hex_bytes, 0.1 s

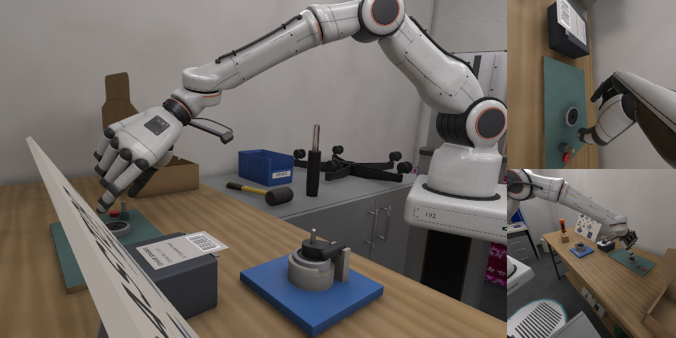R -264 196 616, -56 82 11, -18 1 -98, 51, tips 21 16 177, 22 116 178, 9 62 105, -14 57 93, -31 56 84. Base. Camera 291, 1 21 98, 100 -3 0

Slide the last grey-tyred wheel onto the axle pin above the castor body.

8187F68647EE8017E89FE800800800800800800800800800800800800800800800800800800
